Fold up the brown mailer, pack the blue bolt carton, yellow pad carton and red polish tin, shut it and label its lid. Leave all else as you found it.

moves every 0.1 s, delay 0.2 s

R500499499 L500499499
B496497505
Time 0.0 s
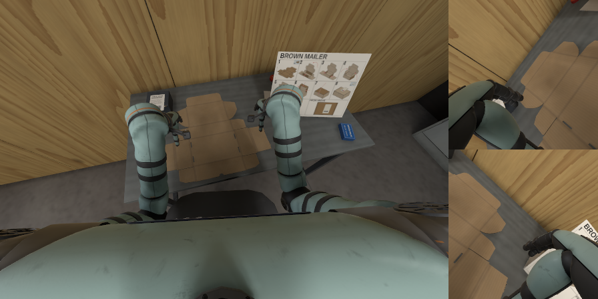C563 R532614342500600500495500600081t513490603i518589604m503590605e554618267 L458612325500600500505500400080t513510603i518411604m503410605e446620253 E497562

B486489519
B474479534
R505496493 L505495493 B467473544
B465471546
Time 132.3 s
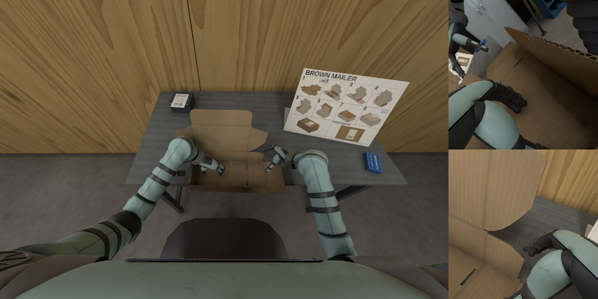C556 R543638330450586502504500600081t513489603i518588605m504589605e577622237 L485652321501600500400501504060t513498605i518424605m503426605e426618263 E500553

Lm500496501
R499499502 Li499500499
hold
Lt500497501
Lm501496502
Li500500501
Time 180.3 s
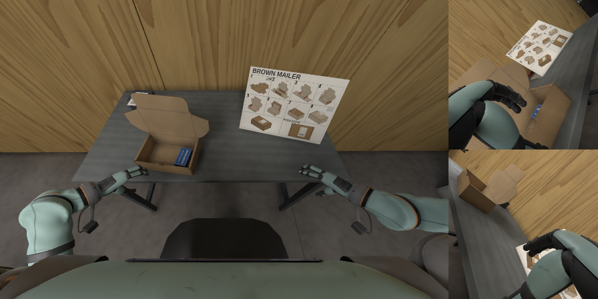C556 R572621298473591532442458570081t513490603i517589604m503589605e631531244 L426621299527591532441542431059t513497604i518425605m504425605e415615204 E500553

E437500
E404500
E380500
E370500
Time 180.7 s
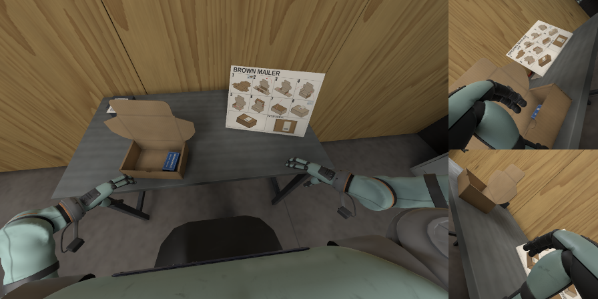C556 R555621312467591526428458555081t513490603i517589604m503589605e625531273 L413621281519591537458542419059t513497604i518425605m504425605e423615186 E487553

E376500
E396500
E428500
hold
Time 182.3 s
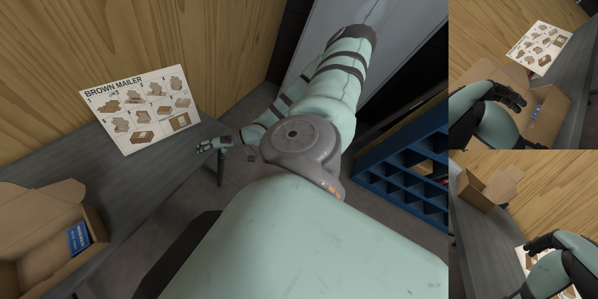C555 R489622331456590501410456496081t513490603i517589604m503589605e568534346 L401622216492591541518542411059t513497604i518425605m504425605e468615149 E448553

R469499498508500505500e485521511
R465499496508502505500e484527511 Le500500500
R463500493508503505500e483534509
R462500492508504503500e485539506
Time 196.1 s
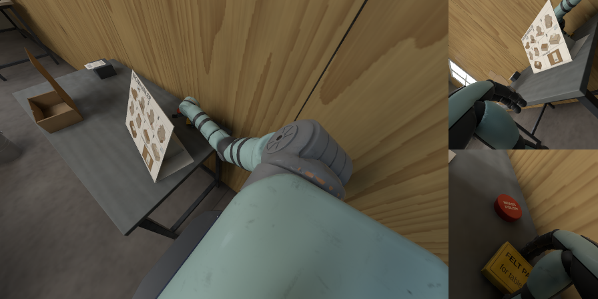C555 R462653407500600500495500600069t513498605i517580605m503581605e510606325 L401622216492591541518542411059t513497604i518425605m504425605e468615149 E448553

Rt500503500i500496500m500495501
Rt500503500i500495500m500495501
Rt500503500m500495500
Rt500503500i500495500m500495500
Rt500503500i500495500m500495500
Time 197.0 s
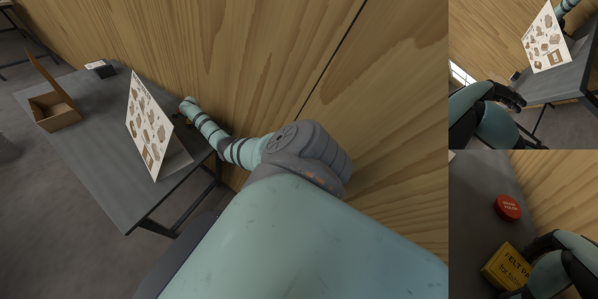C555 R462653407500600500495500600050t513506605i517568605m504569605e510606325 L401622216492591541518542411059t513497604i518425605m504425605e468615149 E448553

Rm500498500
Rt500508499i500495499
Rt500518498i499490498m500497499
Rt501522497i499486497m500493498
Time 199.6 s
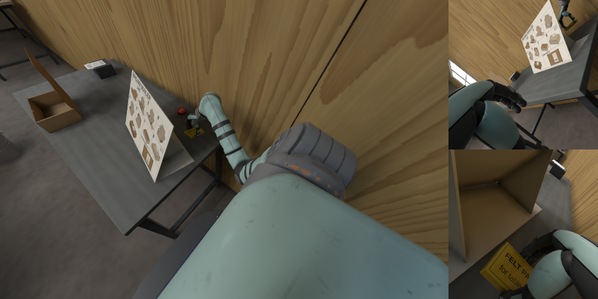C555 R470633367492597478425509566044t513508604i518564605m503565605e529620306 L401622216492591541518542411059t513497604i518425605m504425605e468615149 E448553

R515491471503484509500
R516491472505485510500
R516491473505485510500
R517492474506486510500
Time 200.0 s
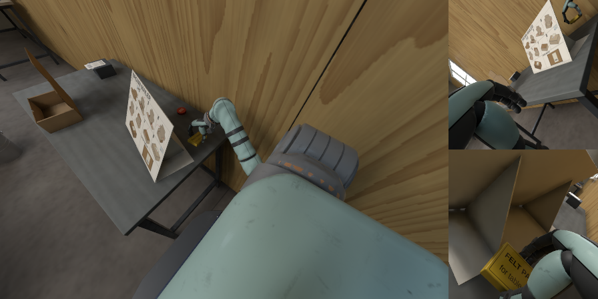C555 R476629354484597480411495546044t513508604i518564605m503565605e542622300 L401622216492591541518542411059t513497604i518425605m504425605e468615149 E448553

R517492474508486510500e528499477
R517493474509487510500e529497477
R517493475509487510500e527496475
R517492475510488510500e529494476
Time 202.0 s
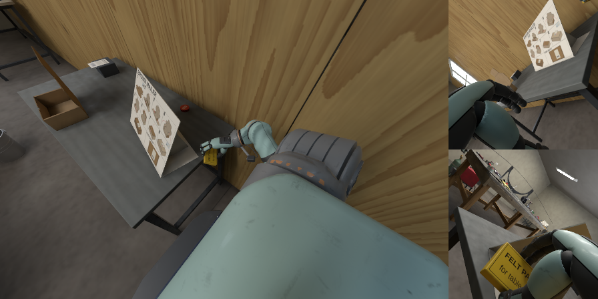C555 R491622330457590499410457498044t513508604i518564605m503565605e567618277 L400622216492591541518542411059t513497604i518425605m504425605e467615149 E448553

B503558494
R499499500 B503563494
B503566494
B503567494
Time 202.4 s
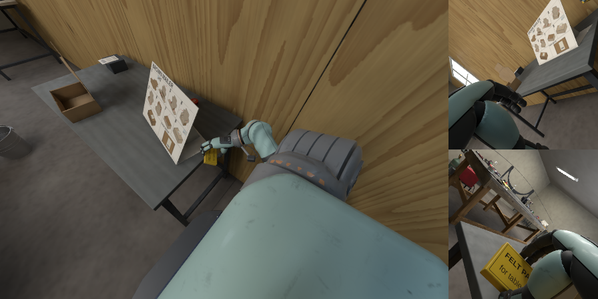C555 R491622330457590499410457498044t513508604i518564605m503565605e567617277 L400622216492591541518542411059t513497604i518425605m504425605e467615149 E448553

B504568494
B504567494
B503565494
B503562494
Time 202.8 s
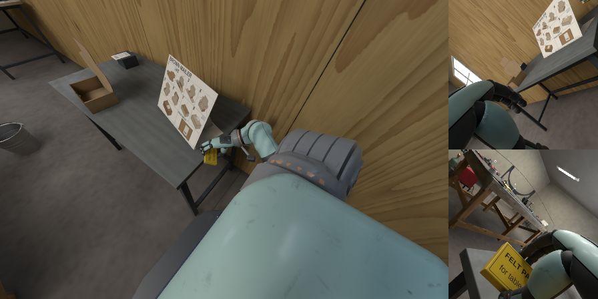C555 R491622331458591499409458498044t513508604i518564605m503565605e568618278 L401622217492591541518542411059t513497604i518425605m504425605e468615150 E448553

B503558495
B503552495
B502545495
B502538496
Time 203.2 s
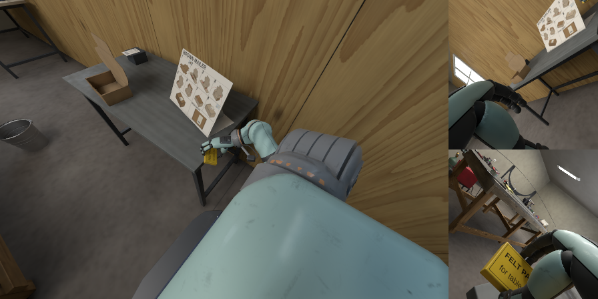C555 R491622331458591499409458497044t513508604i518564605m503565605e568618279 L401622217492591542518542411059t513497604i518425605m504425605e468615151 E448553

B502530498
B501521498
B500512499
B501504500
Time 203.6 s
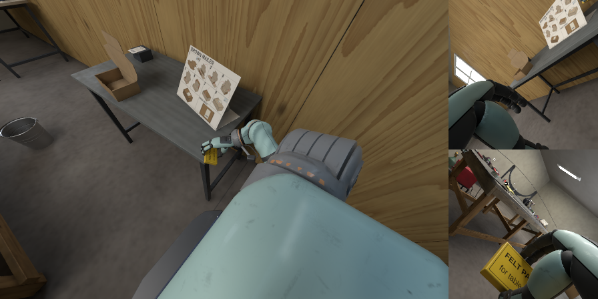C555 R492622331458591499409458497044t513508604i518564605m503565605e569618279 L401622217492591541518542411059t513497604i518425605m504425605e469615151 E448553

B504501499
B509502496
B515504495
B521506493
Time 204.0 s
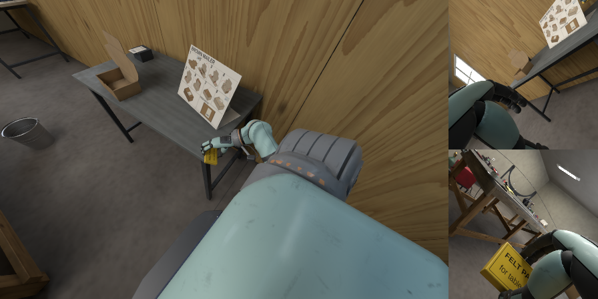C555 R490622330457590499410457498044t513508604i518564605m503565605e566618278 L400622217491591541518542411059t513497604i518425605m504425605e466615150 E448553

B526508491
B531509490
B536510488
B541511486
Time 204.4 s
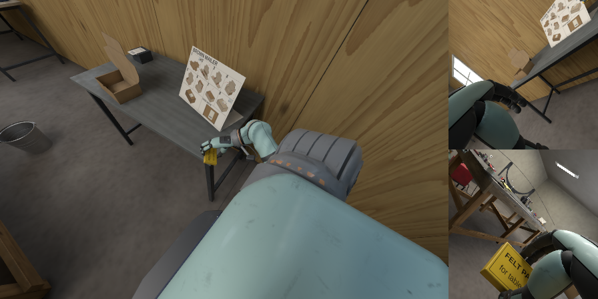C555 R491622331458591499409458497044t513508604i518564605m503565605e567618279 L400622217492591541518542411059t513497604i518425605m504425605e467616150 E448553

B545513485
B549514483
B553515482
B557516481
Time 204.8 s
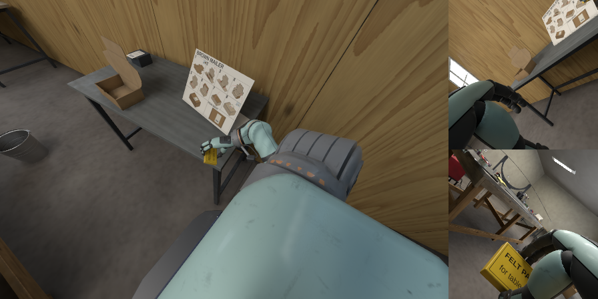C555 R491622331457590499410457498044t513508604i518564605m503565605e567618278 L400622217492591541518542411059t513497604i518425605m504425605e467615150 E448553

B560517480
B562518479
B565518478
B567519477
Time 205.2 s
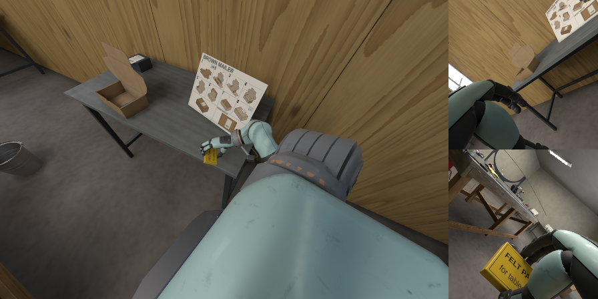C555 R491622330458591499410457498044t513508604i518564605m503565605e567618278 L400622217492591541518542411059t513497604i518425605m504425605e468615150 E448553

B568519477
B569519477
B569519476
B569520476
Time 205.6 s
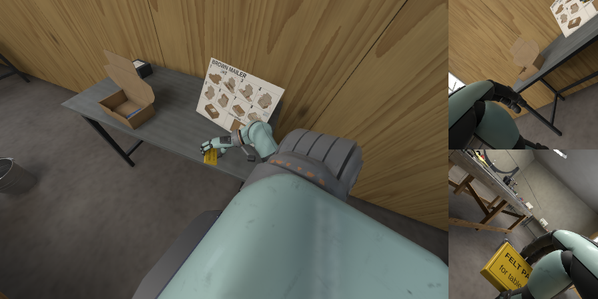C555 R491622330458591499409458498044t513508604i518564605m503565605e568618278 L401622217492591541518542411059t513497604i518425605m504425605e468615150 E448553

B569520477
B569519477
B567518477
B565518478
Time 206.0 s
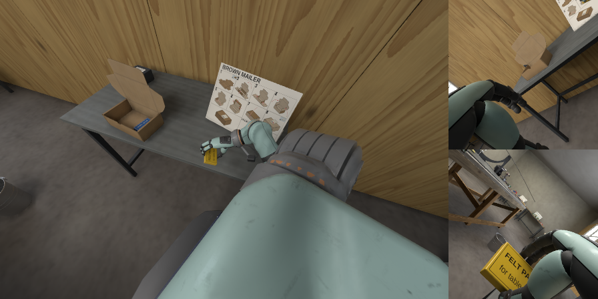C555 R491622330458591499409458498044t513508604i518564605m503565605e568618278 L401622217492591541518542411059t513497604i518425605m504425605e468615150 E448553

B563518479
B561517480
B557516481
B554516481
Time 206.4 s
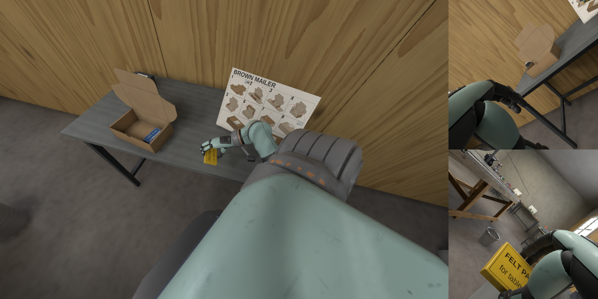C555 R491622330458591499409458498044t513508604i518564605m503565605e568618278 L401622217492591541518542411059t513497604i518425605m504425605e468615149 E448553

B550515483
B546513485
B542512486
B537511487
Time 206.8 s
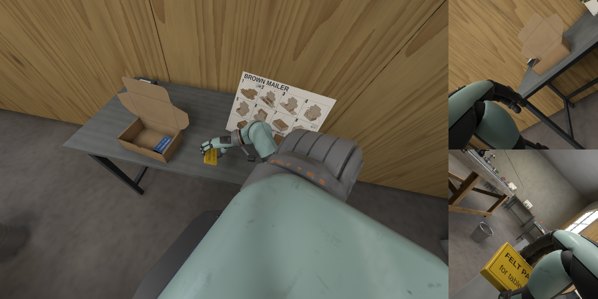C555 R491622330458591499409458498044t513508604i518564605m503565605e568618278 L401622217492591541518542411059t513497604i518425605m504425605e469615149 E448553

B533509489
B528508491
B522506492
B516505494
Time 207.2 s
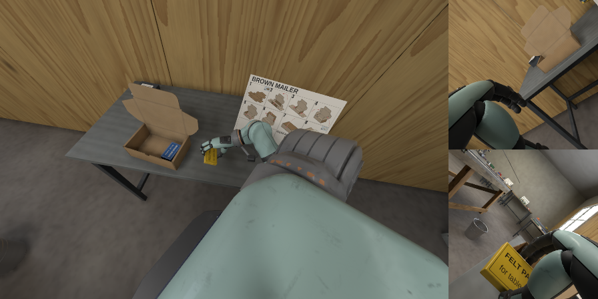C555 R491622330458591499409458498044t513508604i518564605m503565605e568618277 L401622216492591541518542411059t513497604i518425605m504425605e468615149 E448553

B511503496
B505502498
hold
hold
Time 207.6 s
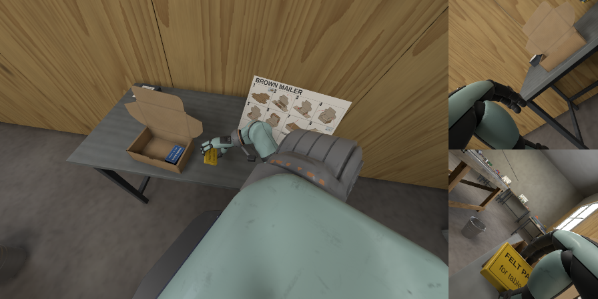C555 R491622330458591499409458498044t513508604i518564605m503565605e568617277 L401622216492591541518542411059t513497604i518425605m504425605e469615149 E448553

hold
hold
hold
R478501503499505495500
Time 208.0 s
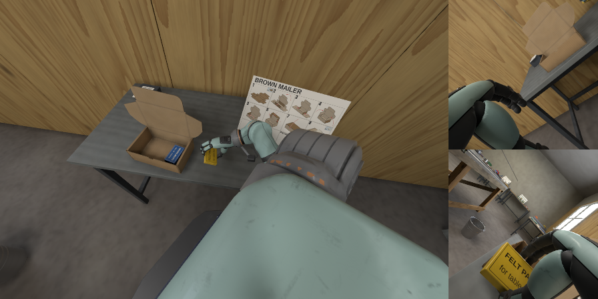C555 R491622330458591499410458498044t513508604i518564605m503565605e567618278 L400622217492591541518542411059t513497604i518425605m504425605e468615150 E448553

R457503506498509489500
R450503507498511487500e468510533
R450504507498511487500
R451503509499511488500
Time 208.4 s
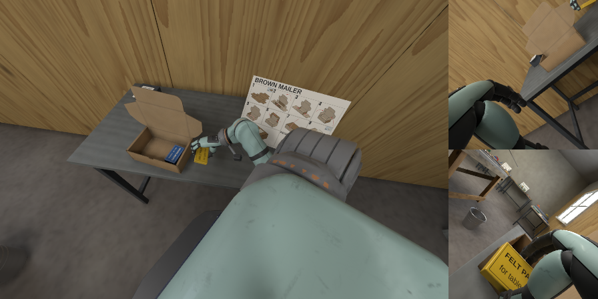C555 R477624333470595500405470509044t513508604i518564605m503565605e558621287 L401622217492591541518542411059t513497604i518425605m504425605e468615150 E448553

R452502510499511488500e446504524
R452502511499510489500e450498528
R453501514499509491500e458492533
R455501518499507494500
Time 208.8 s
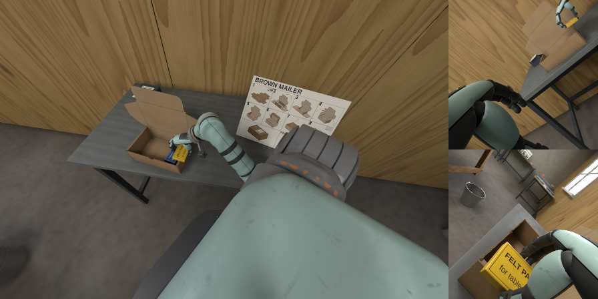C555 R456626337488599501404488524044t513508604i518564605m503565605e537622300 L401622217492591541518542411059t513497604i518425605m504425605e468615149 E448553

R457501521500504496500
R457500522500503497500
R457499524500503497500
R458499525501503497500
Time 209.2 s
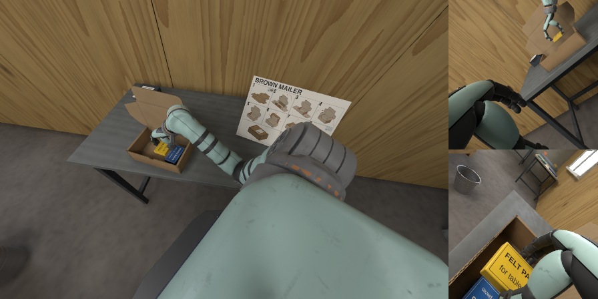C555 R437628346497600500405497532044t513508604i518564605m503565605e519617311 L401622216492591541518542411059t513497604i518425605m504425605e468615149 E448553

R462499523501503498500
R477498513
R493498504
hold
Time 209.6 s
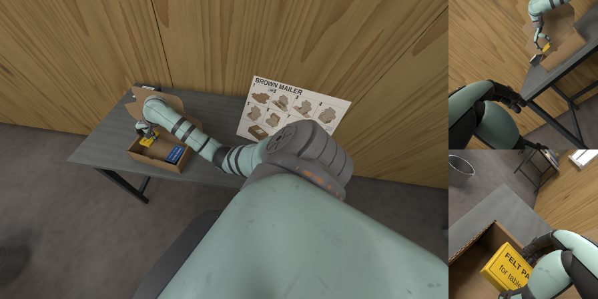C555 R422628355501600500406501535044t513508604i518564605m503565605e505609318 L401622216492591541518542411059t513497604i518425605m504425605e469615149 E448553

hold
hold
hold
hold
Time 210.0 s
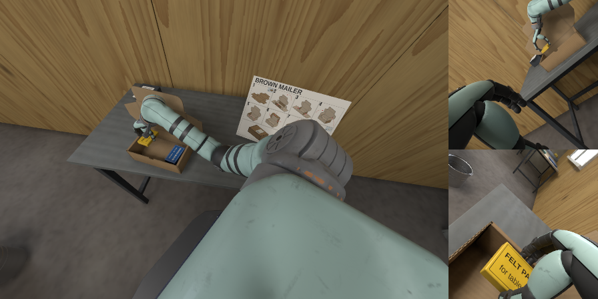C555 R421628355500600500406500535044t513508604i518564605m503565605e505609318 L401622216492591541518542411059t513497604i518425605m504425605e468615149 E448553

hold
R501498500
hold
hold
R502514499
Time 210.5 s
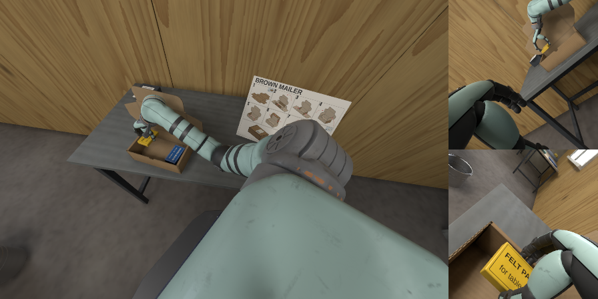C555 R421628355500600500406500535044t513508604i518564605m503565605e505609318 L401622216492591541518542411059t513497604i518425605m504425605e468615149 E448553

R502530499
R502534499
R502532499
R501528500
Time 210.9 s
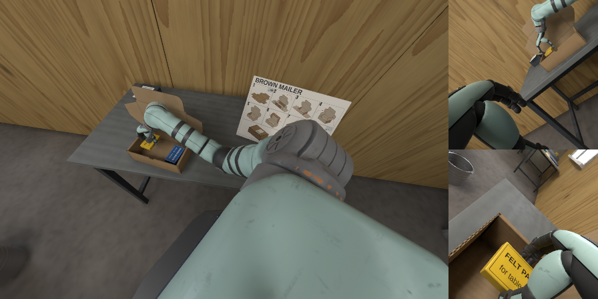C555 R422639355500600500406500535044t513508604i518564605m503565605e508611317 L401622216492591541518542411059t513497604i518425605m504425605e468615149 E448553

R501524500
R501518499
R501512499
R501505500
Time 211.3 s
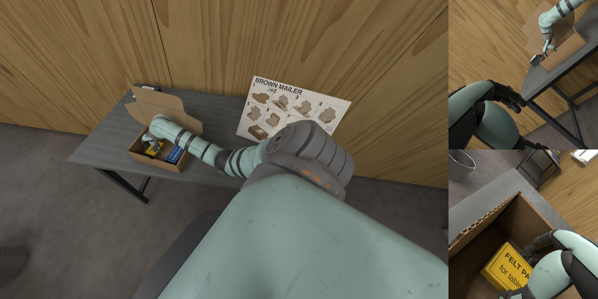C555 R422651355500600500406500535044t513508604i518564605m503565605e509612315 L401622216492591541518542411059t513497604i518425605m504425605e468615149 E448553

R501500500
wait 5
R501498499
hold
hold
hold
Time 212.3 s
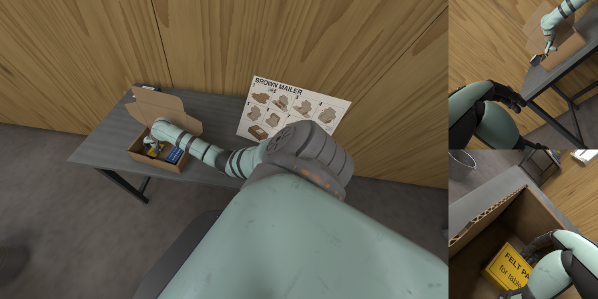C555 R422652355500600500406500535045t513507604i518564605m503565605e509612315 L401622216492591541518542411059t513497604i518425605m504425605e468615149 E448553

Rt501511499i500493499m500496499
Rt500501500i500499500m500499500
Rt500499500i500501500m500501500
Rt500499500i500502500m500502500
Rt500499500i500502500m500503500
Rt500498500i500503500m500503500
Rt500496500i500507500m500507500
Rt500498500
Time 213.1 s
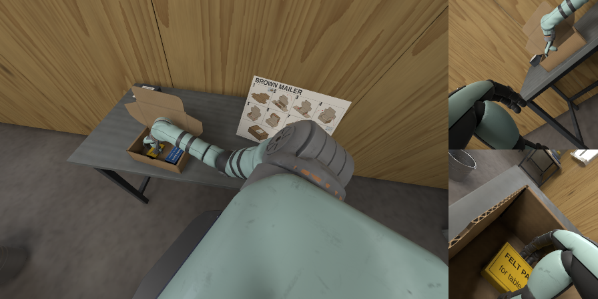C555 R422652355500600500406500535050t513505604i518567605m503568605e509612315 L401622216492591541518542411059t513497604i518425605m504425605e468615149 E448553

Rt500501500
hold
hold
hold
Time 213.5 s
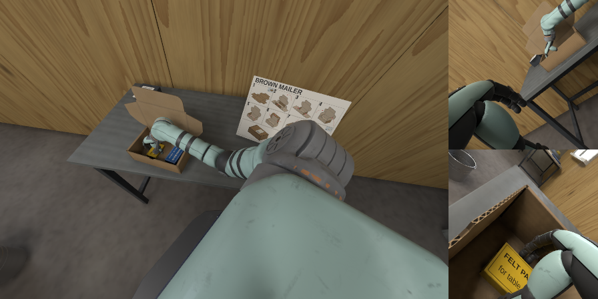C555 R422652355500600500406500535057t513504604i518573605m503574605e509612315 L401622216492591541518542411059t513497604i518425605m504425605e468615149 E448553

R501491500
R501479500
R500467500
R500458499
R507456497500500501500t500495500i500505500m500505500
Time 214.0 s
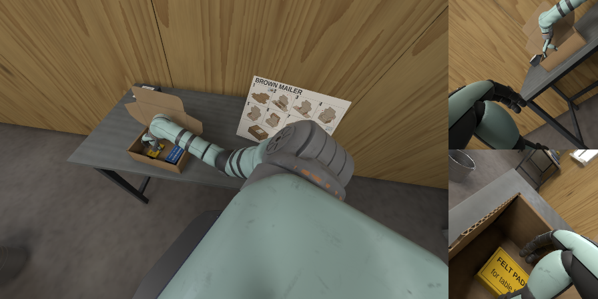C555 R422644355500600500406500535057t513504604i518573605m503574605e508612316 L401622216492591541518542411059t513497604i518425605m504425605e468615149 E448553

R517461493501500504500t500491500i500510500m500510500
R530471487502499507500e525516488
R543483481503499511500e543522478
R551491477504499513500e557523472
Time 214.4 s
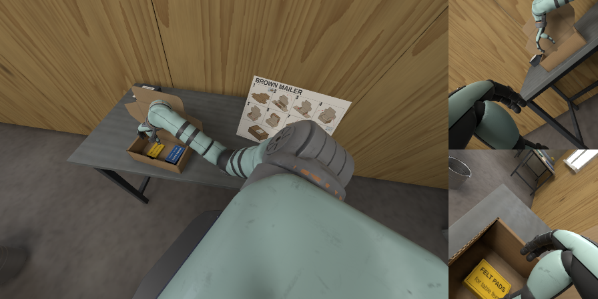C555 R429628352494600502406493535073t513497605i518582605m503582605e514614314 L401622216492591541518542411059t513497604i518425605m504425605e469615149 E448553

R554493477505498513500e561517469
R554493478504498513500e563511467
R553492481504498514500e564504465
R553490484503498510500
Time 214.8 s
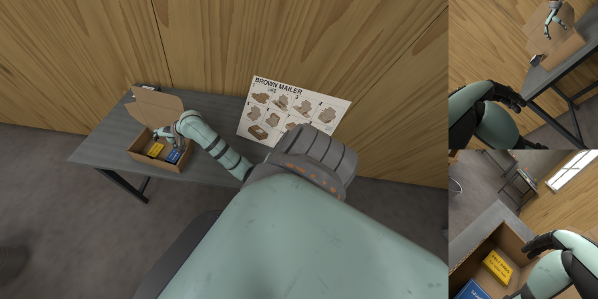C555 R450624342473596510409472532076t513495604i518583605m503584605e539622301 L401622217492591541518542411059t513497604i518425605m504425605e468615149 E448553

R553488488501497504500
R553487492499496500500
R553486496499496497500e552477498
R552485498499496497500e550472497
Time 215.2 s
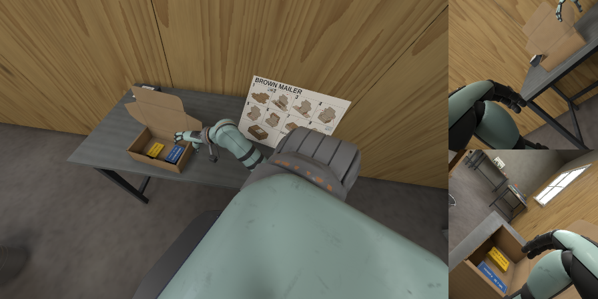C555 R473619337465593511411463527076t513495604i518583605m503584605e565617293 L401622217492591541518542411059t513497604i518425605m504425605e468615150 E448553

R552484498499496497500e550467495
R553483499499496497500e552459493
R553483499499496496500e556445493
R553483499499496496500e548444486
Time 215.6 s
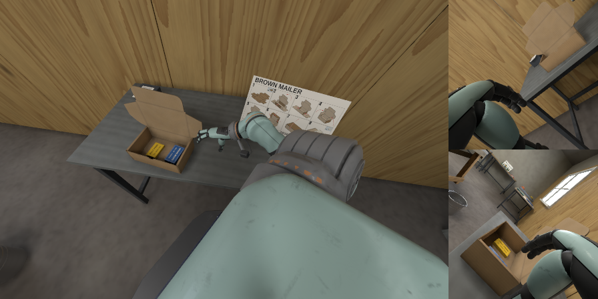C555 R496612336468594508408467522076t513495604i518583605m503584605e588603290 L401622216492591541518542411059t513497604i518425605m504425605e468615149 E448553

R552483499499497497500
R552484499499497497500
R552484499499496497500e517469472
R540486500499497498500e508483479
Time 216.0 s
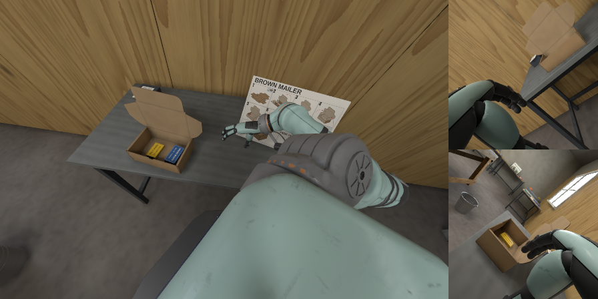C555 R520605335473596506405472517076t513495604i518583605m503584605e604582280 L400622217492591541518542411059t513497604i518425605m504425605e467615150 E448553

R518493501e502495491
R504498501
hold
hold
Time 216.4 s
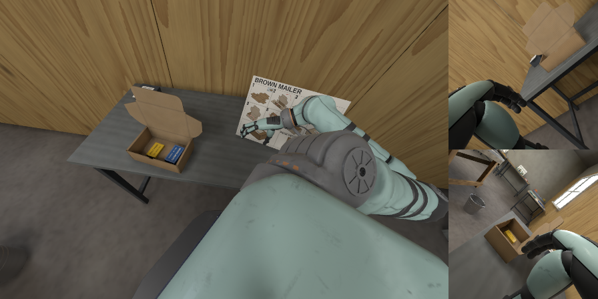C555 R530601335474596504405474515076t513495604i518583605m503584605e606578275 L400622217492591541518542411059t513497604i518425605m504425605e467615150 E448553

hold
hold
R499500501
hold
hold
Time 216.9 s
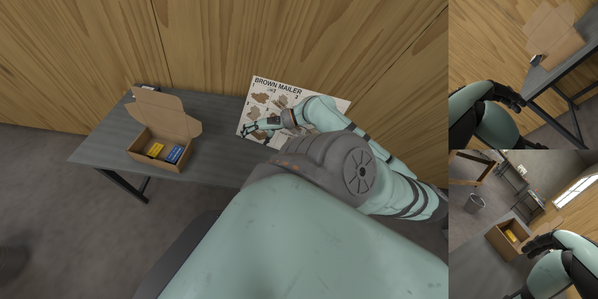C555 R530602335474597504405474515076t513495604i518583605m503584605e606578275 L400622217492591541518542411059t513497604i518425605m504425605e467615150 E448553

hold
B499500500
B495499502
B489497504
B484495506
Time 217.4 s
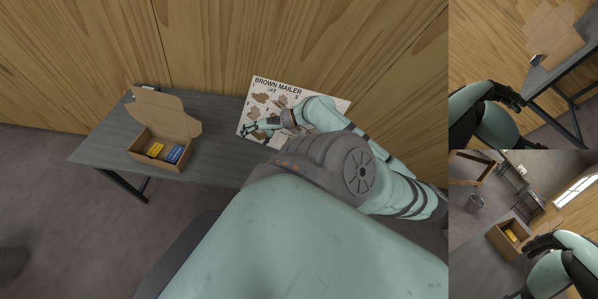C555 R531602335475597504405474515076t513495604i518583605m503584605e607578274 L401622216492591541518542411059t513497604i518425605m504425605e468615149 E448553

R503499499500500500500 B478493508
B472491509
R502498499 B467489511
B463488513
